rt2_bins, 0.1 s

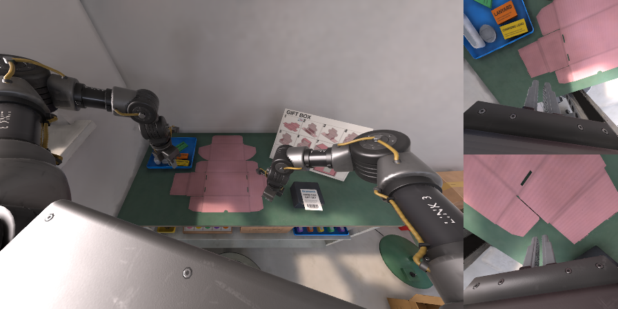R 472 -60 833, 0 -1 -100, 96 -30 0, 8. L 424 383 989, -1 0 -100, -31 -95 0, 11. Base. Camera 123 22 1542, 60 18 -78, 29 -96 0

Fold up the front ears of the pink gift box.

0 128 128 123 130 127 132 254 122 124 112 129 129 120 255 128 128 128
